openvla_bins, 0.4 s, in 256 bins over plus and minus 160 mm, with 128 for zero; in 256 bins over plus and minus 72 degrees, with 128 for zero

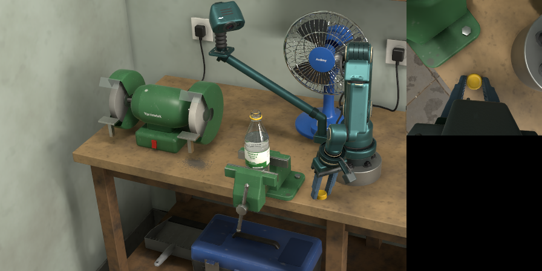R 320 154 1836, -5 68 73, 93 -24 28, 31. Camera 1888, -7 -86 -50

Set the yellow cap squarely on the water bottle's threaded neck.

125 114 118 128 124 126 68
